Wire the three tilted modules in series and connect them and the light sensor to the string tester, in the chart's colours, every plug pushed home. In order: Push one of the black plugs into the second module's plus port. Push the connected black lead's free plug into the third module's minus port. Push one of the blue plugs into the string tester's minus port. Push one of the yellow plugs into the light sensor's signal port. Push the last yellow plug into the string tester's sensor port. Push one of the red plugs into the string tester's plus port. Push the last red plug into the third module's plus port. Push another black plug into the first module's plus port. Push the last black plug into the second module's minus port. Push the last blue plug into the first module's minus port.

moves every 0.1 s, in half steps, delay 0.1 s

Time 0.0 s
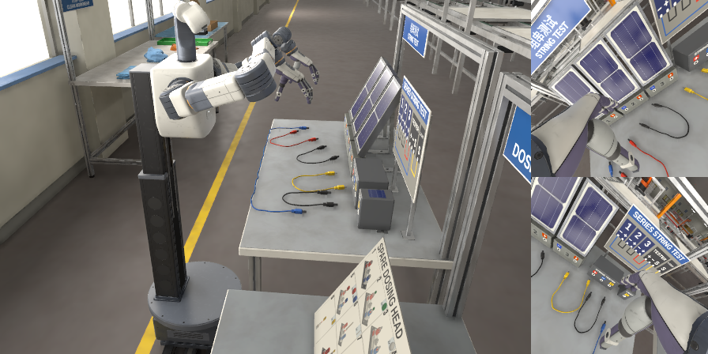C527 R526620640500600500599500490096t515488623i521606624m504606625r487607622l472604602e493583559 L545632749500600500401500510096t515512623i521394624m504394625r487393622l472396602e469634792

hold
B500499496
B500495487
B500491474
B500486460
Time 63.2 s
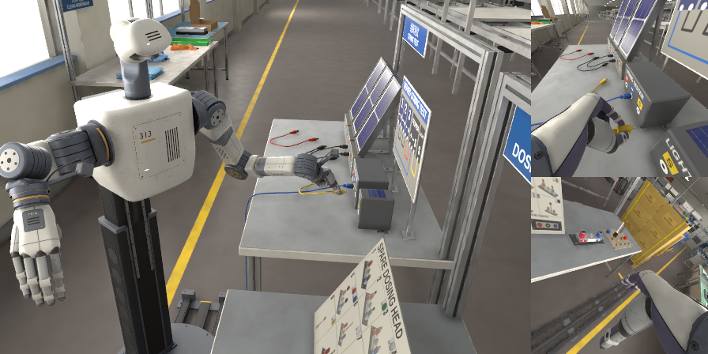C527 R401638412500600500540500408096t515488623i521606624m504606625r487607622l472604602e312616445 L567695599561579498497500400003t515467624i516443626m507455563r490458556l478458551e476681627

L505532415e523520451
L520544452e515512465
L527542481
L528530495
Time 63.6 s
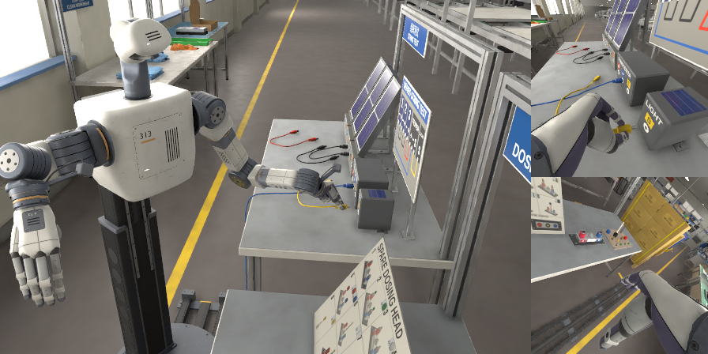C527 R401639412500600500540500408096t515488623i521606624m504606625r487607622l472604602e312616445 L568702584561579497494501400003t515467624i516443626m507455563r490458556l478458551e481685617

L520514498498502499500
Lt506469487m500499499r499499499
hold
hold
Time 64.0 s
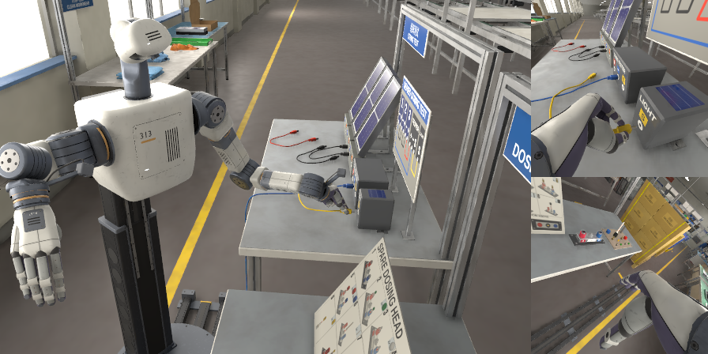C527 R401639412500600500540500408096t515488623i521606624m504606625r487607622l472604602e312616445 L572705584561579496493500400004t515467624i516443626m507455563r490457556l478458551e482685615

hold
L510500502
L517502501500498500500
L519504501
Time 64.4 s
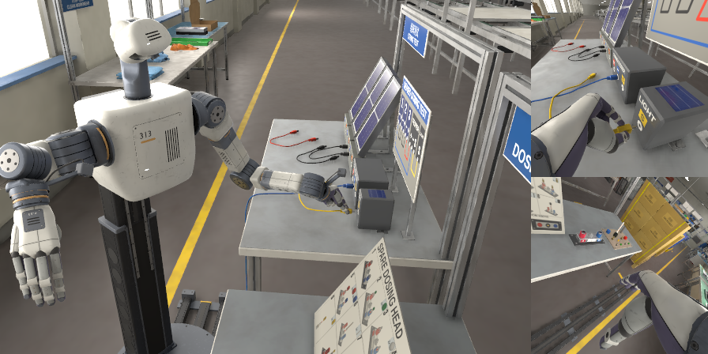C527 R401639412500600500540500408096t515488623i521606624m504606625r487607622l472604602e312616445 L573705584562579496493500400004t516467624i516443626m507454562r490457556l478458551e482685615

L512508503
L507510505
L505508504
L506502500
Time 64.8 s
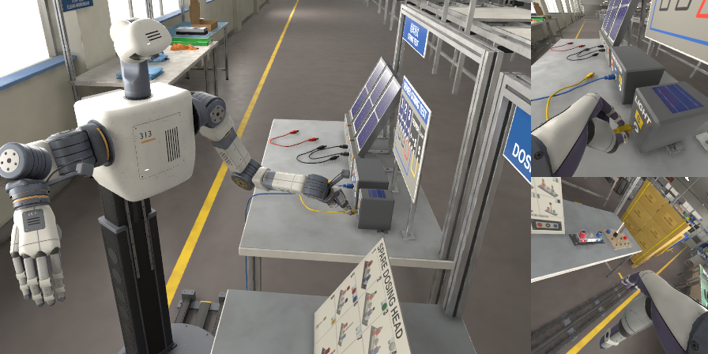C527 R401639412500600500540500408096t515488623i521606624m504606625r487607622l472604602e312616445 L575706584561579496494500400004t516467624i516443626m507454562r490457556l478458551e483685614

L508496497
hold
hold
hold
